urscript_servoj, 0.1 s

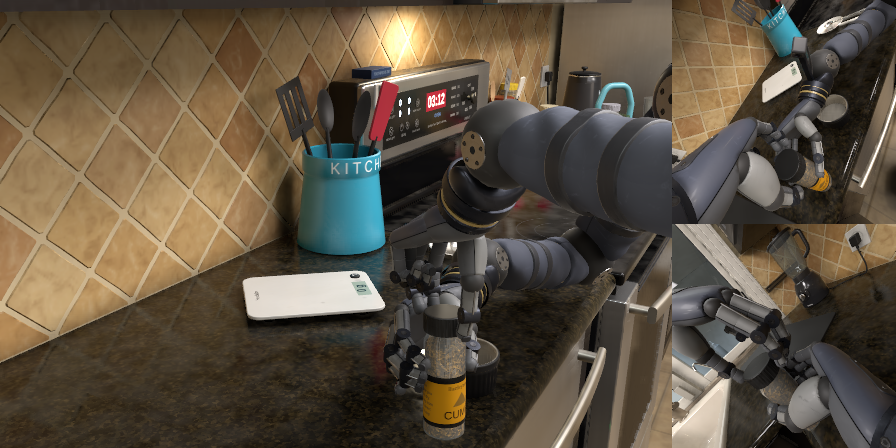R joints 3 35 -22 119 62 -29 55, 480 -62 1033, 8 97 -24, 100 -8 0, 35, tips 15 20 124, 21 69 125, 4 71 125, -12 71 122, -28 87 110. L joints 93 23 -92 99 96 -51 -5, 480 -66 1088, 0 0 -100, -18 98 0, 58, tips 15 -10 125, 23 -83 126, 6 -84 125, -10 -40 66, -22 -39 60. Torso joints 773. Camera 740 573 1395, -21 -93 -30, -98 22 0
servoj([0.0580, 0.6125, -0.3827, 2.0827, 1.0872, -0.5080, 0.9576]) # right
rq_move(161) # right
set_thumb([0.015, 0.020, 0.124]) # right
set_index([0.021, 0.069, 0.125]) # right
set_middle([0.004, 0.071, 0.125]) # right
set_ring([-0.012, 0.071, 0.122]) # right
set_little([-0.028, 0.087, 0.110]) # right
servoj([1.6317, 0.4022, -1.6142, 1.7299, 1.6701, -0.8988, -0.0832]) # left
rq_move(100) # left
set_thumb([0.015, -0.010, 0.125]) # left
set_index([0.023, -0.083, 0.126]) # left
set_middle([0.006, -0.084, 0.125]) # left
set_ring([-0.010, -0.040, 0.066]) # left
set_little([-0.022, -0.039, 0.060]) # left
set_torso([0.773])

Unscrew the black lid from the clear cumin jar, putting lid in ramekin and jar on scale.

servoj([0.0585, 0.6133, -0.3826, 2.0826, 1.0882, -0.5078, 0.9575]) # right
rq_move(200) # right
set_thumb([0.016, 0.063, 0.107]) # right
set_index([0.020, 0.045, 0.117]) # right
set_middle([0.005, 0.056, 0.120]) # right
set_ring([-0.011, 0.063, 0.120]) # right
set_little([-0.028, 0.088, 0.110]) # right
servoj([1.6311, 0.3987, -1.6140, 1.7244, 1.6694, -0.9001, -0.0832]) # left
rq_move(115) # left
set_thumb([0.015, -0.015, 0.125]) # left
set_index([0.023, -0.079, 0.126]) # left
set_middle([0.006, -0.079, 0.125]) # left
set_ring([-0.010, -0.040, 0.065]) # left
set_little([-0.021, -0.039, 0.060]) # left
